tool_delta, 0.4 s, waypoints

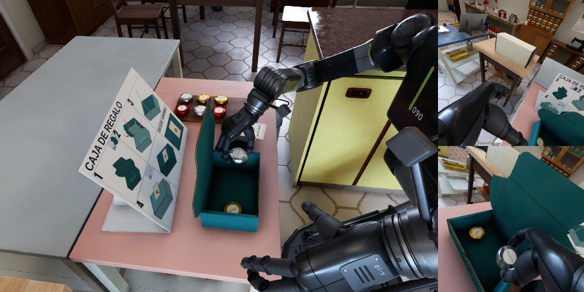R 43 574 530, 5 99 -13, -94 0 -34, 49, tips 14 15 124, 24 79 125, 7 78 125, -10 43 56, -22 42 51. L 78 351 170, -35 68 64, 75 -21 63, 96, tips 15 12 123, 21 -106 124, 4 -106 125, -13 -107 122, -28 -104 102. Base. Camera 687, -1 71 70, 100 2 0

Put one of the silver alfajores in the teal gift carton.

R591545515499500512485t502515498i499492499m500493499r500500500l500500500 L500499500500500500500 B500500500
